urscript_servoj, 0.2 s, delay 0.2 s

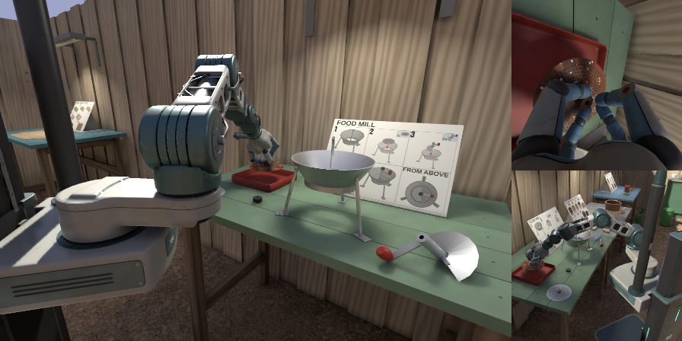R joints 16 -87 57 64 16 17 57, 522 555 106, 46 51 -73, 87 -8 49, 18, tips 0 -26 156, 10 0 149, 0 11 150, -27 0 157. Torso joints 547. Base. Camera 243 -495 373, 20 94 -29, 98 -21 -1
servoj([0.2835, -1.5219, 0.9926, 1.1198, 0.2813, 0.2974, 0.9912])
rq_move(227)
set_thumb([0.000, -0.026, 0.156])
set_index([0.010, 0.000, 0.149])
set_middle([0.000, 0.011, 0.150])
set_ring([-0.027, 0.000, 0.157])
set_torso([0.547])
set_base([0.000, 0.000, 0.0000])

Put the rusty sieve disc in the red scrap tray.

servoj([0.2808, -1.5057, 1.0306, 1.1152, 0.2430, 0.2515, 0.9754])
rq_move(251)
set_thumb([0.000, -0.012, 0.150])
set_index([0.003, 0.000, 0.145])
set_middle([0.000, 0.004, 0.146])
set_ring([-0.002, 0.000, 0.144])
set_base([0.000, 0.000, -0.0003])
